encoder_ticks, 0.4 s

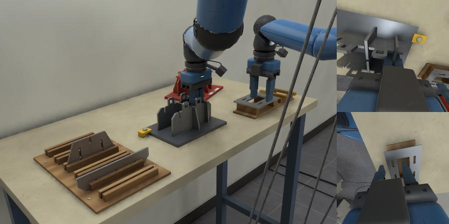R joints 16 -11 107 0 -96 -106, 360 -293 68, 0 0 -100, 100 0 0, 48. L joints -39 25 59 0 -84 39, 472 -97 54, 0 0 -100, 1 -100 0, 9. Torso joints 845. Base. Camera -211 631 438, 70 -62 -37, -68 -74 -4
2225,1927,3260,2049,958,846,48,1609,2338,2715,2049,1090,2492,9,845,0,0,2048

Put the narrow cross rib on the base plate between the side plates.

2225,1928,3259,2049,958,846,48,1609,2340,2700,2048,1104,2492,31,845,0,0,2048
